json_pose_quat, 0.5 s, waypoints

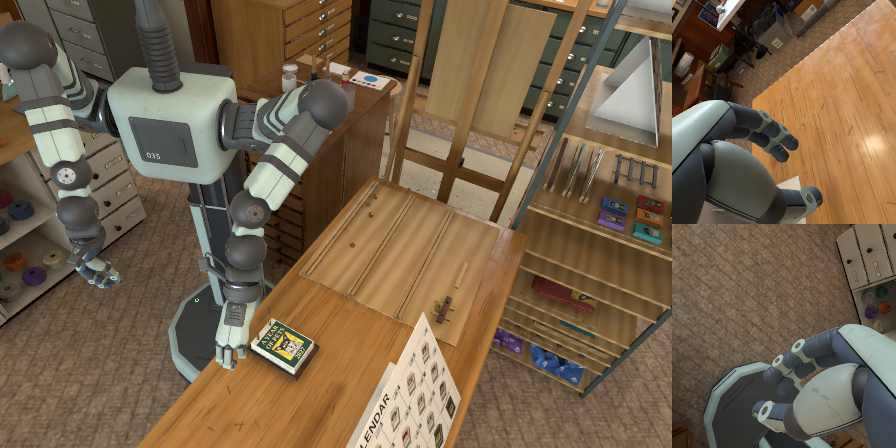R 404 -44 264, 0 51 -86, 1 -86 -51, 14, tips 12 25 105, 20 52 105, 6 52 105, -8 34 55. L 541 284 307, 1 0 -100, -100 -1 -1, 33, tips 13 -16 104, 20 -62 105, 6 -62 105, -8 -34 55. Base. Camera 917 500 1048, -70 -7 -71, -15 99 4
{"right": {"position": [0.404, -0.044, 0.264], "rotation": [0.267, -0.964, -0.003, -0.001], "gripper": 0.014, "thumb": [0.012, 0.025, 0.105], "index": [0.020, 0.052, 0.105], "middle": [0.006, 0.052, 0.105], "ring": [-0.008, 0.034, 0.055]}, "left": {"position": [0.541, 0.284, 0.307], "rotation": [0.002, -0.709, 0.705, -0.005], "gripper": 0.033, "thumb": [0.013, -0.016, 0.104], "index": [0.020, -0.062, 0.105], "middle": [0.006, -0.062, 0.105], "ring": [-0.008, -0.034, 0.055]}, "base": [0.000, 0.000, 0.000]}

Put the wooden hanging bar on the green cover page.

{"right": {"position": [0.405, -0.044, 0.263], "rotation": [0.267, -0.964, -0.003, 0.000], "gripper": 0.015}, "left": {"position": [0.506, 0.327, 0.285], "rotation": [0.001, -0.749, 0.663, -0.004], "gripper": 0.029, "thumb": [0.013, -0.018, 0.104], "index": [0.020, -0.061, 0.105], "middle": [0.006, -0.060, 0.105], "ring": [-0.009, -0.034, 0.055]}}
